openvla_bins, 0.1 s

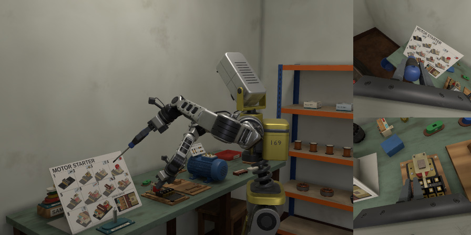R -94 365 2006, -47 70 54, 66 -12 74, 8. L -147 74 1536, -77 59 23, 18 -14 97, 32. Base. Camera 717, 0 -99 -14

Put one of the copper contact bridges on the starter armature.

128 130 128 128 128 128 0 128 128 128 128 128 128 53 128 128 128
